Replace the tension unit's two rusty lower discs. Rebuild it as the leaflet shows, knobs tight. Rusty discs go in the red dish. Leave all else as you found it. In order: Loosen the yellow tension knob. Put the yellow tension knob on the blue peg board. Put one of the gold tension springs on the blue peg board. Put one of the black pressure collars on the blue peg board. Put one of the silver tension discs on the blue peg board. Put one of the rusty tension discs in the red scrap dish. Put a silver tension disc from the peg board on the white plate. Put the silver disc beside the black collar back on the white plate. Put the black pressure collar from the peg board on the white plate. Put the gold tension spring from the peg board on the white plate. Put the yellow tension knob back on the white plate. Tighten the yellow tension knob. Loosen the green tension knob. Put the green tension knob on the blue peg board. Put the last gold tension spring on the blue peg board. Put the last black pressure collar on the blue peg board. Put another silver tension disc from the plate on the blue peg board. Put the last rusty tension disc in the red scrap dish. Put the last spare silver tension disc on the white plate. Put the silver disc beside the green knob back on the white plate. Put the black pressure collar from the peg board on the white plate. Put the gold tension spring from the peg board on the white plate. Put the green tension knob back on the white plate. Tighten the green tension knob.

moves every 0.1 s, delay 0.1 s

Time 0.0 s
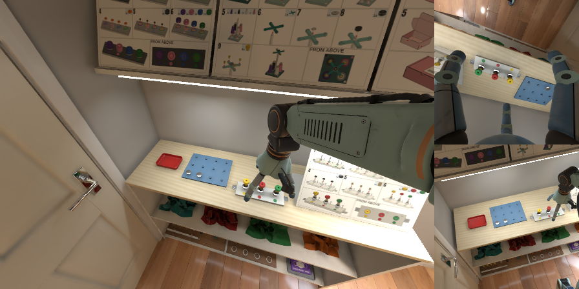C541 R539607323500600499410500544142t500418647i571541647m429541647e548513243 E526542

hold
B500502502
B502506508
B504511517
B505517525
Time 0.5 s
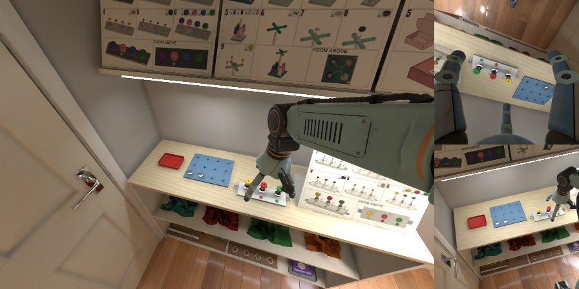C541 R539607324500600500410500544142t500418647i571541647m429541647e549513243 E526542

B506523532
B508527538
B509530543
B509533548
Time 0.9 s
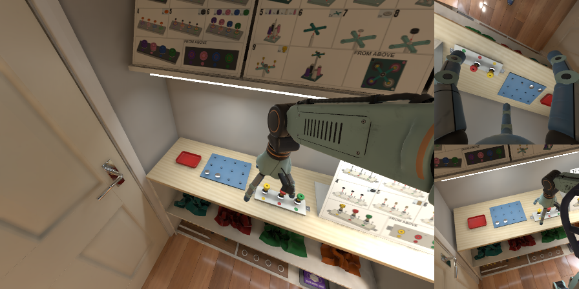C541 R539607323500600499410501544142t500418647i571541647m429541647e550513242 E526542

B509536552
B509536551
B510537552
B509535550
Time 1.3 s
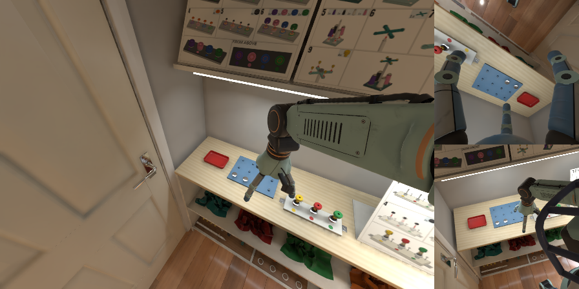C541 R539607323500600499410501544142t500418647i571541647m429541647e551513242 E526542

B509532547
B508530543
B507526538
B506522531
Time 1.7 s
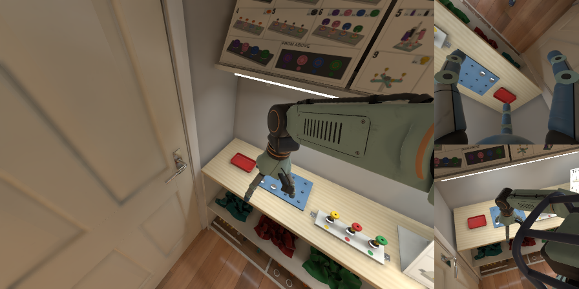C541 R539607323500600499410501544142t500418647i571541647m429541647e550513242 E526542

B505517525
B504512517
B502506509
hold
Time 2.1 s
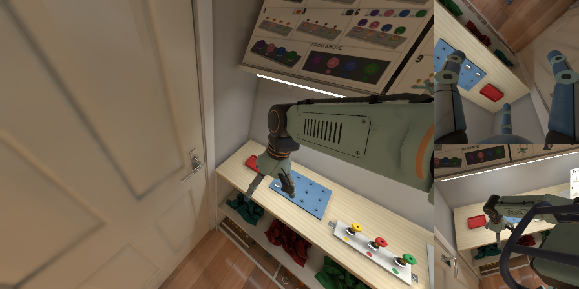C541 R539607323500600499410501544142t500418647i571541647m429541647e549513243 E526542

hold
hold
hold
hold
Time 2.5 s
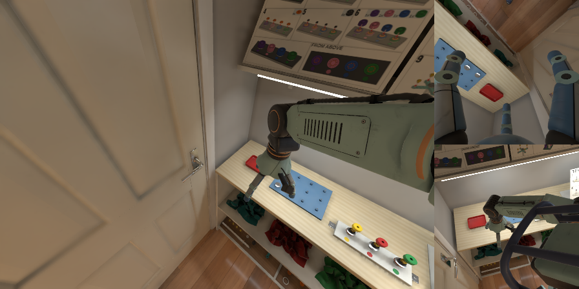C541 R539607323500600499410500544142t500418647i571541647m429541647e548513243 E526542

E491500
E467500
E434500
E400500
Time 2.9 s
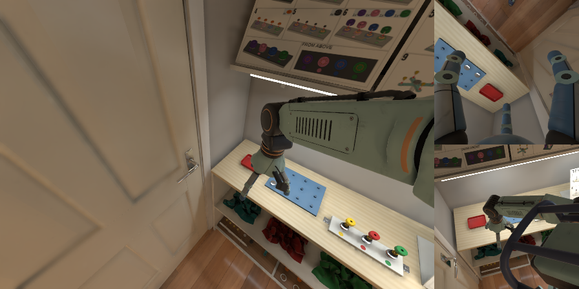C541 R533607326500600499407500538142t500418647i571541647m429541647e547513247 E521542

E378500
E369500
E376500
E399500
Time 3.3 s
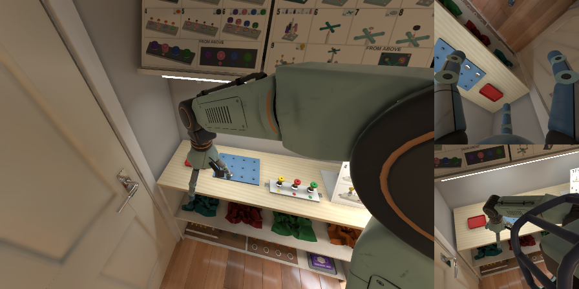C541 R482607331500600500401500488142t500418647i571541647m429541647e534513269 E492542

E433500
hold
hold
hold
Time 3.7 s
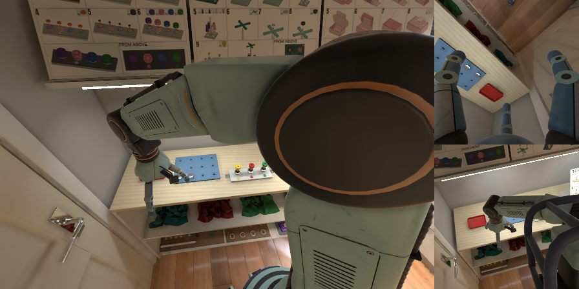C541 R454607322501600500408500460142t500418647i571541647m429541647e521513278 E476542

hold
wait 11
R502501501500502500500t500502500i498499500m502499500
R504502503500505500500t500512500i490494500m510494500
R507503506500509500500i490494500m510494500
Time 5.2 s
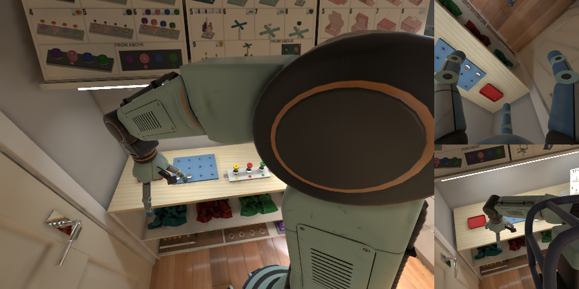C541 R454607322501600500408500461142t500420647i569540647m431540647e521513278 E475542

R510504508500514500500t500510499i491495499m509495499
R515506511500520500500t500507499i491495499m509495499
R518507514500524500500t500506500i490495500m510495500
R521509517500528500500t500505500i489494500m511494500
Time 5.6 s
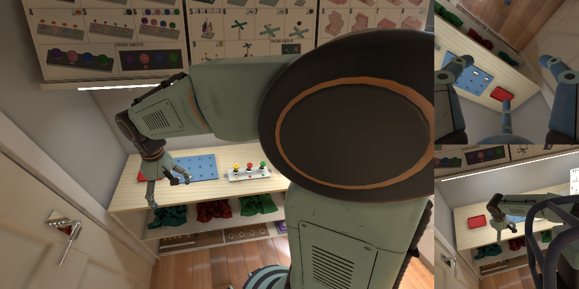C541 R458609325500600500402500480117t500433646i557533647m443533647e523512278 E475542

R523509519500531500500t500506500i489494500m511494500
R524510519500531500500t500507500i490494500m510494500
R525510518500532499500t500508500i490494499m510494499
R524509518500532499500t500509500i490494494m510494494
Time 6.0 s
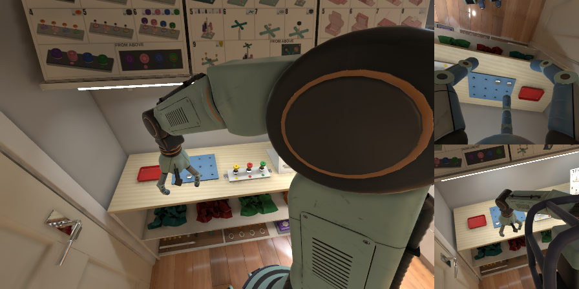C541 R468613333500600499403500525092t500440646i544526647m456526647e525512280 E475542

R524510519500531500500t500509500i490494491m510494491
R524510519501531500500t500509500i488493488m512493488
R524510519501532499500t500512495i490494491m510494491
R524510518500532499500t500512492i491495495m509495495
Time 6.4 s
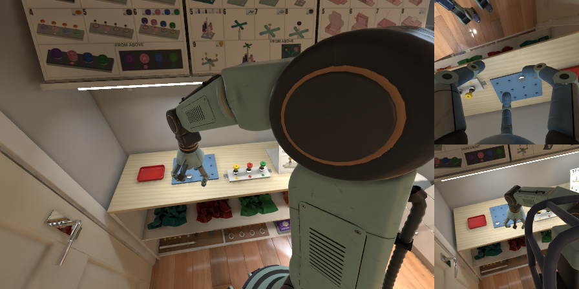C541 R479617341500600499426500567063t500452646i531518638m469518638e527512282 E475542

R524510519500532500500t500512489i498499499m502499499
R524509519501531500500t500512491i497498500m503498500
R524509518501531500500t500509494
R524510519500532500500t500507498
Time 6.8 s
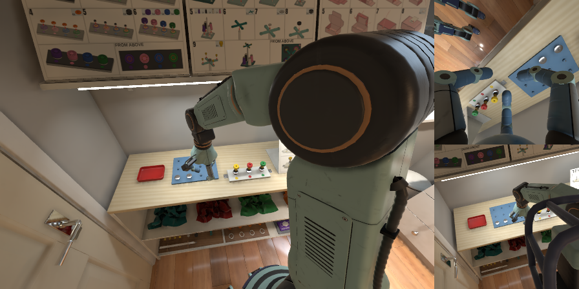C541 R491622350500600499471501596040t500470634i523513633m477513633e528514287 E475542

R524510519500532499500t500497503i496497498m504497498
R524510519500532499500t500503499i487492492m513492492
R524510518501532500500t500501499i500501500m500501500
R524510518501532500500t500504498i504503502m496503502
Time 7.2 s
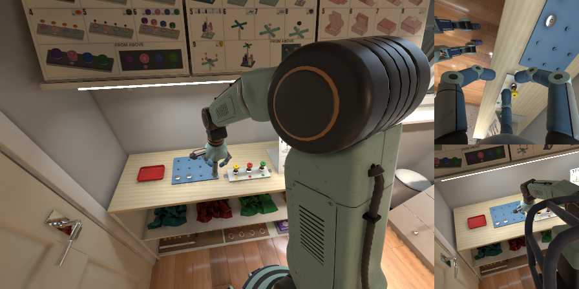C541 R500626357500600499514501599030t500471635i518510630m482510630e529515291 E475542

R525510519500532499500m493504504
R525510519500532499500
R524509519501531500500
R522509517501530500500
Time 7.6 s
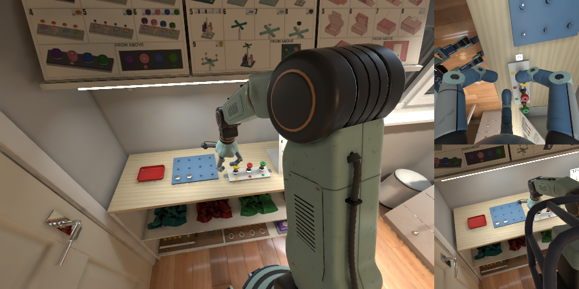C541 R512631366500600499563501577033t500475633i521513632m479512633e531518298 E475542

R521509516500529500500
R519508514500525499500
R516507513501521499500
R513508510501518500500
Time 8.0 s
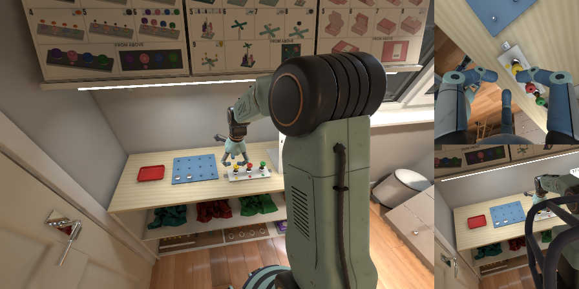C541 R520634372500600499587501549034t500475633i522513632m478512633e533521303 E475542

R510510507500517500500
R507511505500515500500
R503510503501511500500
R501507501501506500500
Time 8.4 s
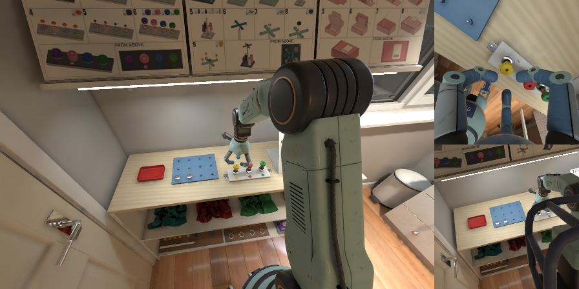C541 R525638375500600499597500525034t500475633i522513632m478512633e534523307 E475542

R500505500
hold
hold
hold
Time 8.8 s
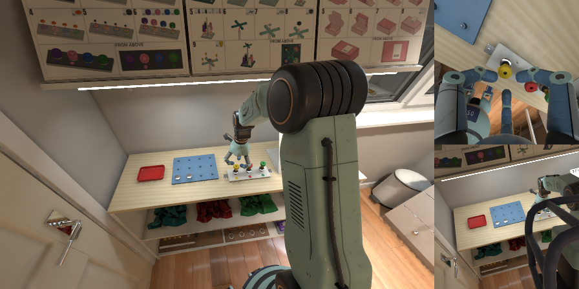C541 R525640376500600500598500520034t500475633i522513632m478512633e534524308 E475542

R499505499
R498509499
R497513500499500499500
R498514501
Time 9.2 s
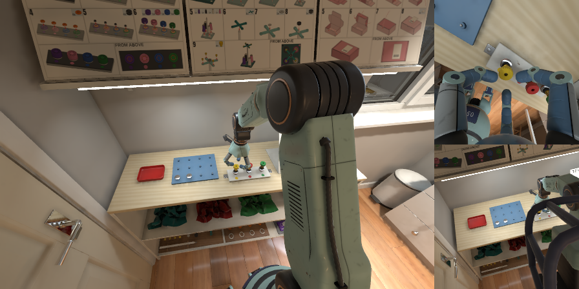C541 R525642376500600500598500520034t500475633i522513632m478512633e534524309 E475542

R499513501500500500500
R500509500
hold
R500501500
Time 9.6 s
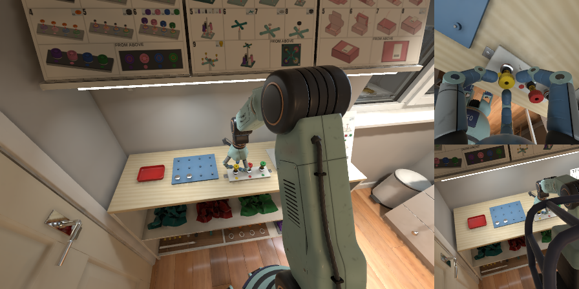C541 R524648376500600499598500520034t500475633i522513632m478512633e533527312 E475542

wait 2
Rt500506500i496497500m504498500
hold
Rt500505500i496497500m505498500
Rt500499500i496498500m505497500
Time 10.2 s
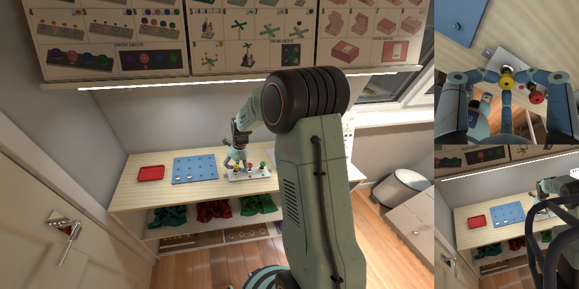C541 R524648376500600500598500520027t500480633i519511632m481511633e533527312 E475542

Ri499500500
Rt500501498i497498498m503498498
Rt500506496i492496495m508496494
Rt500509495i488494492m511494491
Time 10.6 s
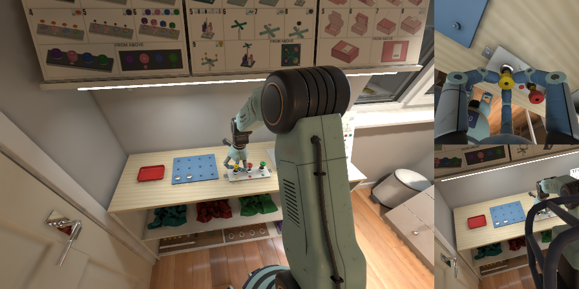C541 R524648376500600500598500520024t500479632i518510633m484509633e533527312 E475542

R500500500500488500500t500506497i491495494m509495494
R500500500500467500500
R500499500500452500500
R500499499500446500500t500506497i491494495m510495494
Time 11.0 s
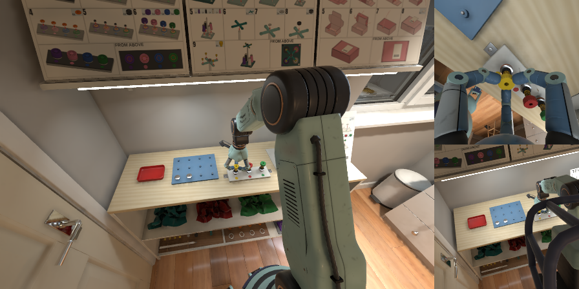C541 R524648376500600500586500550021t500481632i516510632m484508632e533527312 E475542

R500499499500447500500t500507496i490493493m511495493
R500499499500447500500t500508495i488493492m513494492
R500499500500447500500
R500499500500447499500
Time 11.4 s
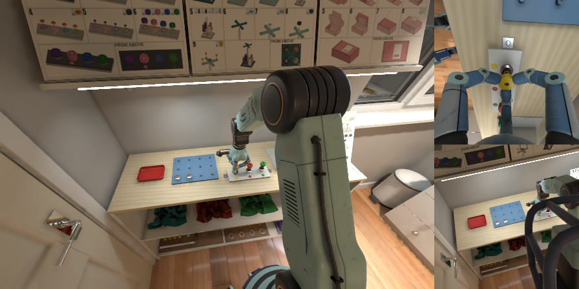C541 R524648376500600500524500597021t500481631i516510632m484509632e533527312 E475542

R500499499500446499500
R500499499500446500500i489492492
R500499499500446500500
R500499499500446500500
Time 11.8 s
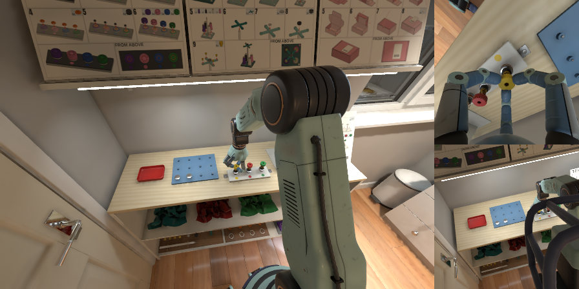C541 R524648376500600500446500584021t500481631i516510632m484509632e533527312 E475542

R500499499500446500500
R500499499500447500500
R500499499500446499500
R500499499500446499500m514495491
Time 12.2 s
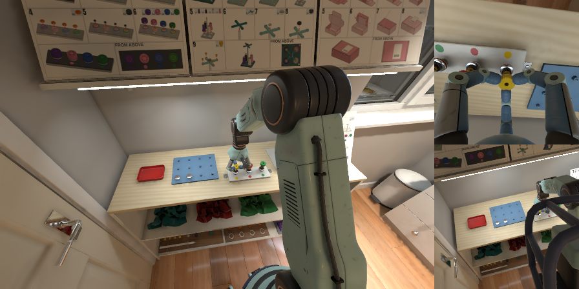C541 R524648376500600500402500520021t500481631i516510632m484508632e533527312 E475542

R500499499499446500500
R500499499499446500500
R500499499500447500500
R500499499500447500500
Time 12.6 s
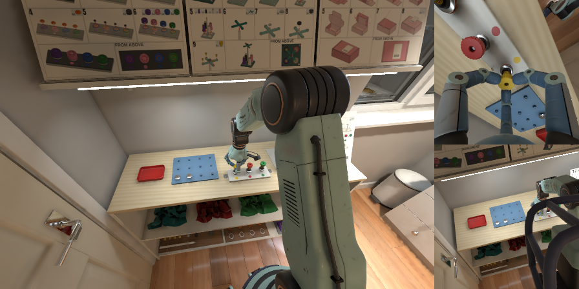C541 R524648376500600499418500443021t500481632i516510632m484508632e533527312 E475542

R501499500500446500500
R500499500500447500500
R500499499500459500500
R500499500500480500500
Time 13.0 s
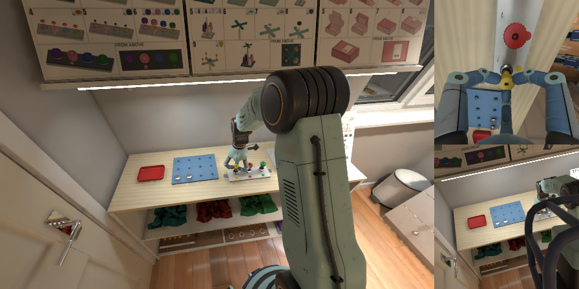C541 R524648376500600499483499402021t500481632i516510632m484509632e533527312 E475542

hold
hold
hold
Ri489492492m514496492
R501499500
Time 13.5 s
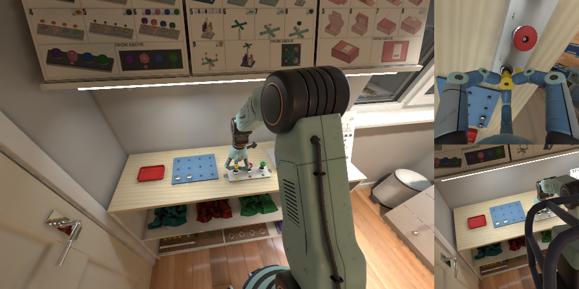C541 R524648376500600499493499400021t500481632i516510632m484509632e533527312 E475542

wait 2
Rt500504498i494496496m507498496
Rt500500499i499500500m501500500
Rt500498500i502501500m498501500
Rt500496500i504502500m497502500
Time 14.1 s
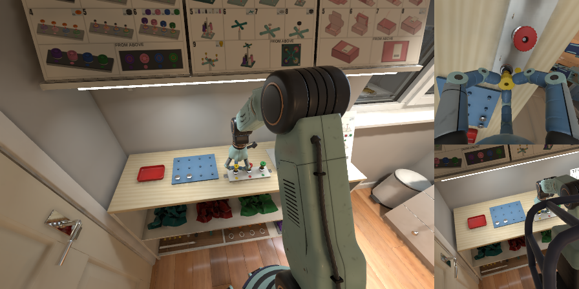C541 R524648376500600499492499400023t500480632i516510632m483509633e533527312 E475542

Rt500496500
Rt500498500
Rt500499500m498501500
Ri501500500
R500500500500511500500t500499501
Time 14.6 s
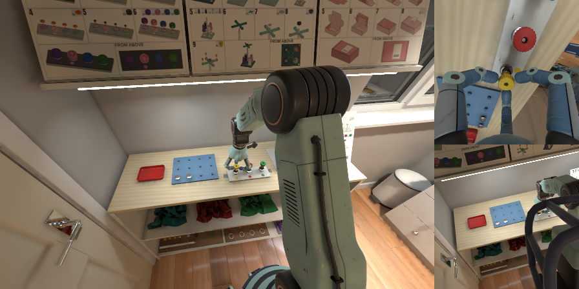C541 R524648376500600499492499400030t500476632i520512632m480511633e533527312 E475542

R500500500501532500500
R500500500501547500500
R500499500500551500500
R500500500500552500500
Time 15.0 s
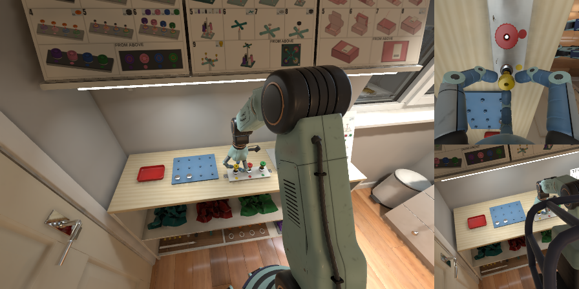C541 R524648376500600500453500412032t500475633i520512632m479512633e533527312 E475542

R500500500500552500500
R500500500500551501500
R500500500500552501500
R500500500500552500500
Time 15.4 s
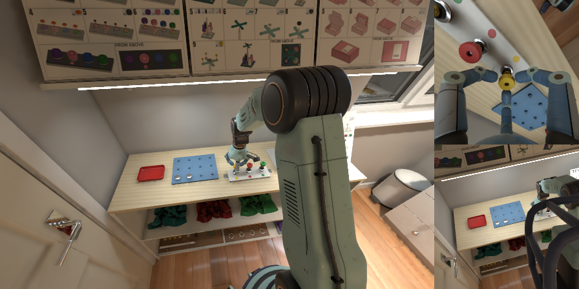C541 R524648376500600500402500480032t500475633i520512632m479512633e533527312 E475542

R500500500500551500500
R500500500500552500500
R500500500500552500500
R500500500500552500500
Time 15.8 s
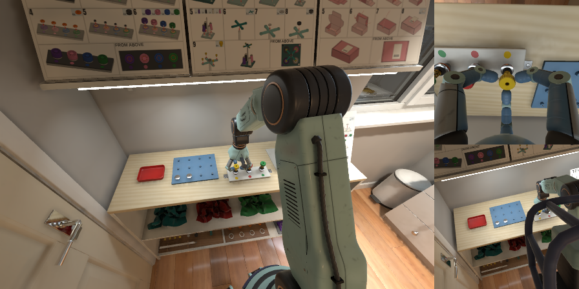C541 R524648376501600500411501546032t500475633i520512632m479512633e533527312 E475542

R500500500500552501500
R500500500500552501500
R500500500500552500500
R500500501500553500500
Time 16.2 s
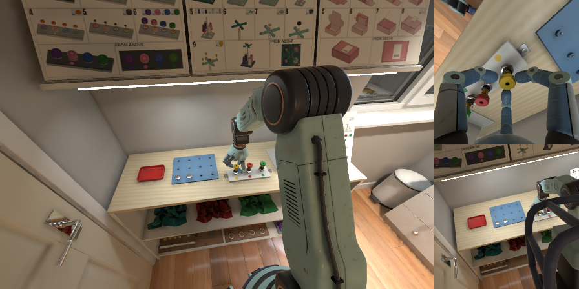C541 R524648376500600500469500595032t500475633i520512632m479512633e533527312 E475542

R500500500500551500500
R500500500500552500500
R500500500500552500500
R500500500501551500500
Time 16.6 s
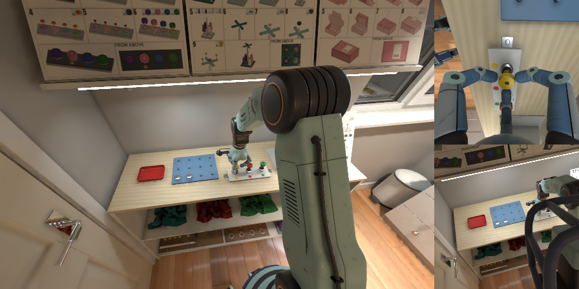C541 R524648376501600499546500589032t500475633i520512632m479512633e533527312 E475542

R500500500501552500500
R500500500500552501500
R500500500500551501500
R500500500500551500500
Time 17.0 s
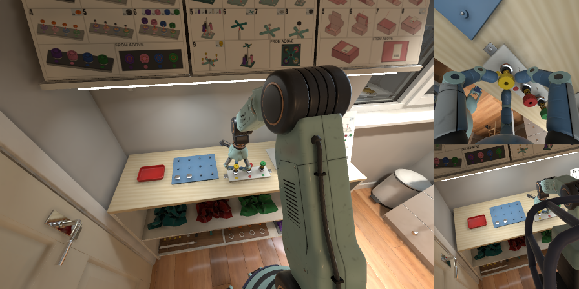C541 R524648376500600500598500522032t500475633i520512632m479512633e533527312 E475542

R500500500500552500500
R500500500500552500500
R500500500500552500500
R500500500500552500500
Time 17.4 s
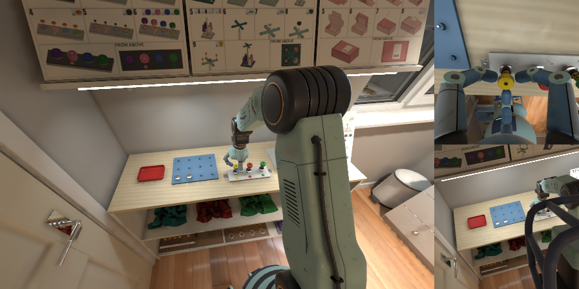C541 R524648376500600500590500456032t500475633i520512632m479512633e533527312 E475542

R500500500500552500500
R500500500500540500500
R500500500500520500500
hold
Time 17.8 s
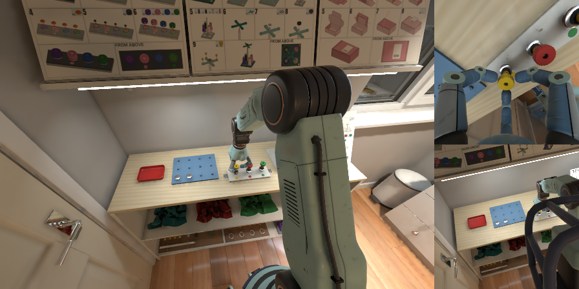C541 R524648376500600500538500407032t500475633i520512632m479512633e533527312 E475542

hold
hold
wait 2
R500501500
hold
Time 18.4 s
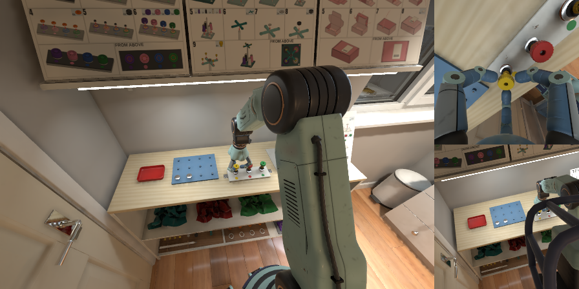C541 R524648376500600500534500406032t500475633i520512632m479512633e533527312 E475542

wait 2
Rt500506500i496498501m505498500
hold
Rt500505500i496498500m505498500
Rt500499500i495497500m500500499
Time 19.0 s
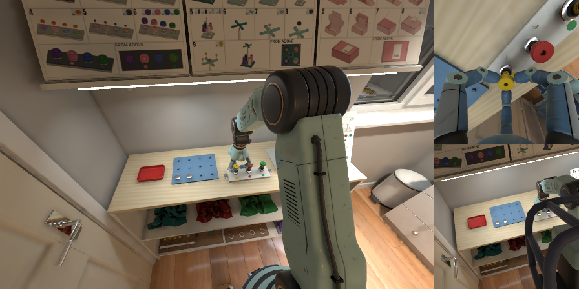C541 R524648376500600500534500406026t500479633i518511633m482511633e533527312 E475542

Rm500500499
Rt500502498i497498498m504497498
Rt500505497i495497496m507495496
R499500500
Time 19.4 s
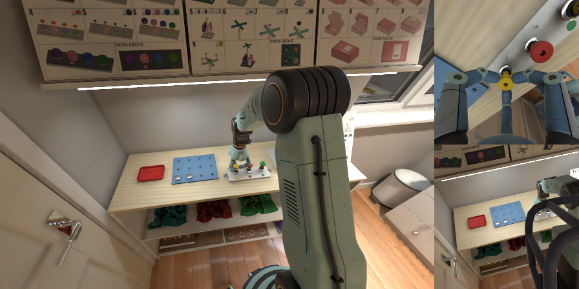C541 R524648376500600500534500406023t500479632i516509633m482510633e533527312 E475542

R499500500500488500500i495497496m507496496
R500499500500468500500t500504498
R500499500500454500500
R500499500500449500500i494497496
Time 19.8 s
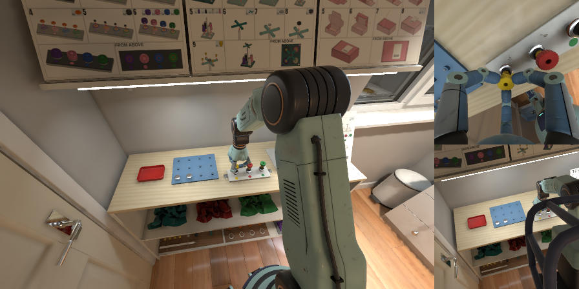C541 R524648376500600500562500421022t500480632i515509632m483509632e533527312 E475542

R500499500500448500500t500505497i493496495m507496496
R500499500500449500500t500506497i493495495m508495496
R500499499500448500500i492495495m509495495
R500499499500448500500m509496495
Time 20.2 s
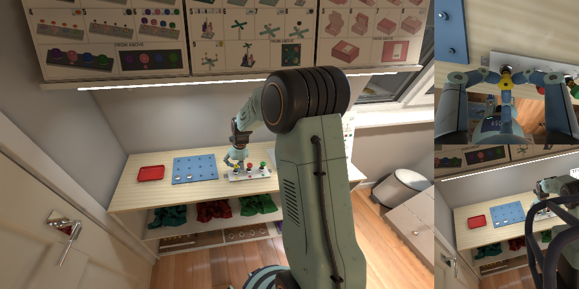C541 R524648376500600499599500487022t500480632i515509632m483509632e533527312 E475542

R500499499500447500500
R500499499500448500500i492495494
R500499499500448500500
R500499499500449500500
